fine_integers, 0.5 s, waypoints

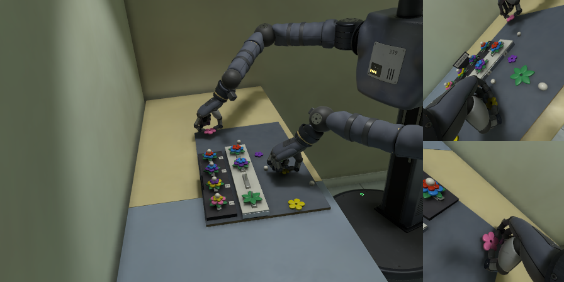R 631 -327 29, 0 0 -100, 96 -27 0, 17, tips 17 24 107, 17 68 108, 6 43 68, -9 40 61, -21 40 54. L 531 35 15, 0 0 -100, -81 58 0, 8, tips 17 -30 106, 18 -63 108, 6 -44 69, -9 -40 61, -20 -39 55. Camera 1059 810 667, -31 -82 -49, -91 40 -9
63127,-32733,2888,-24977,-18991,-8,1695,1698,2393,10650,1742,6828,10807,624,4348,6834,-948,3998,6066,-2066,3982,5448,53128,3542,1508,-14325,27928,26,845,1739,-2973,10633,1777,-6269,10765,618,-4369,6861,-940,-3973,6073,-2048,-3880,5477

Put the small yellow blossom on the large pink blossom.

64759,-22016,5610,-24098,-20097,0,1378,1691,2551,10544,1772,6473,10667,623,4346,6725,-955,4107,6016,-2017,3993,5415,55520,9340,3588,-15183,27472,32,721,1744,-2932,10583,1775,-6024,10672,619,-4371,6827,-1022,-4157,6064,-2097,-3971,5549
